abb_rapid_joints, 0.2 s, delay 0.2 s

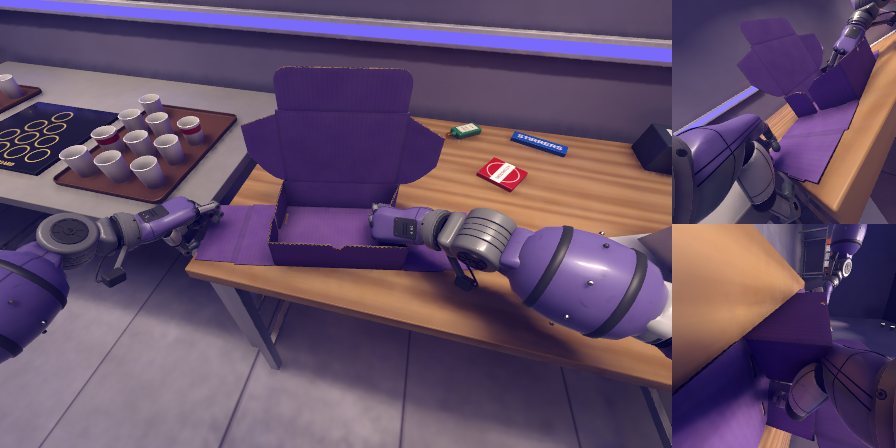R joints 71 49 -65 106 36 -25 -44, 575 -102 27, 81 -2 -59, 1 100 -1, 0, tips 17 37 122, 20 50 125, 5 47 125, -12 45 120. L joints 46 51 -23 86 105 -38 -61, 560 264 0, 32 -31 -90, -65 62 -44, 30, tips 16 -16 107, 16 -78 108, 6 -44 74, -10 -40 66. Torso joints 378. Base. Head 0 49. Camera 178 1 474, 65 0 -76, 0 -100 0
T_ROB_R: MoveAbsJ [70.7,49.3,-65.0,106.3,36.4,-24.6,-43.8], vmax, fine, tool0;
T_ROB_R: g_MoveTo 0.0;
T_ROB_R: Set_thumb [16.7,37.4,121.5];
T_ROB_R: Set_index [20.2,50.2,124.8];
T_ROB_R: Set_middle [5.2,46.9,124.8];
T_ROB_R: Set_ring [-11.7,44.7,120.0];
T_ROB_L: MoveAbsJ [46.1,51.3,-23.1,85.5,105.3,-38.3,-61.4], vmax, fine, tool0;
T_ROB_L: g_MoveTo 30.2;
T_ROB_L: Set_thumb [16.3,-15.6,107.0];
T_ROB_L: Set_index [15.9,-77.9,107.6];
T_ROB_L: Set_middle [6.3,-43.6,73.8];
T_ROB_L: Set_ring [-10.1,-40.2,66.4];
Set_torso [378.4];
Set_base [0.0,0.0,0.0];
Set_head [0.1,49.3];

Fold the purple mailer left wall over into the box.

T_ROB_R: MoveAbsJ [65.6,48.4,-62.4,104.5,29.5,-19.5,-43.4], vmax, fine, tool0;
T_ROB_R: Set_thumb [19.4,63.9,108.9];
T_ROB_R: Set_index [19.3,32.6,116.0];
T_ROB_R: Set_middle [4.8,38.2,119.4];
T_ROB_R: Set_ring [-11.3,42.9,119.0];
T_ROB_L: MoveAbsJ [45.7,50.0,-22.5,85.5,106.0,-38.1,-63.3], vmax, fine, tool0;
T_ROB_L: g_MoveTo 30.1;
T_ROB_L: Set_thumb [16.2,-15.6,106.9];
T_ROB_L: Set_index [15.3,-78.6,107.7];
T_ROB_L: Set_middle [6.1,-43.5,74.5];
T_ROB_L: Set_ring [-10.1,-40.4,65.7];
Set_base [0.1,0.0,0.0];
Set_head [0.2,49.3];
